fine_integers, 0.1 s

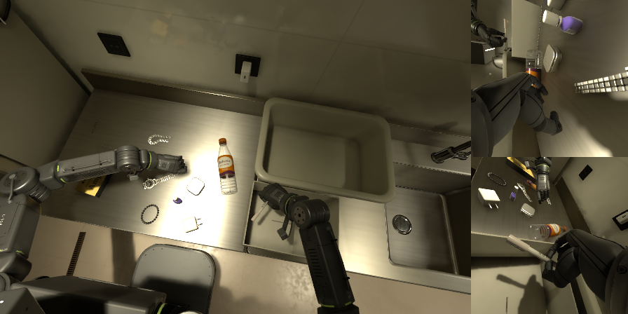R 417 -362 931, -1 1 -100, 63 78 0, 0, tips 12 30 90, 17 45 92, 5 38 53, -9 36 47, -18 35 43. L 527 -21 836, 55 -14 -82, 25 97 0, 22, tips 13 -15 91, 13 -64 91, 5 -37 63, -8 -34 56, -18 -33 50. Base. Camera 251 -253 1666, 38 2 -92, 16 -99 5
41669,-36234,93067,-10412,-29550,-120,0,1247,2971,8989,1659,4485,9191,535,3806,5263,-893,3630,4717,-1804,3540,4262,52650,-2123,83596,3177,25191,-1026,2248,1324,-1524,9061,1337,-6410,9137,547,-3654,6250,-821,-3390,5554,-1758,-3286,5027,0,0,0

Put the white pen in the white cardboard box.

41193,-36683,85250,-10673,-29418,-2,0,1531,3995,8460,1773,3417,8488,535,3810,5259,-912,3643,4697,-1760,3545,4253,52695,-2128,83566,3172,25193,-1034,2268,1310,-1442,9041,1331,-6394,9131,548,-3660,6199,-823,-3390,5555,-1736,-3288,5041,3,-24,1
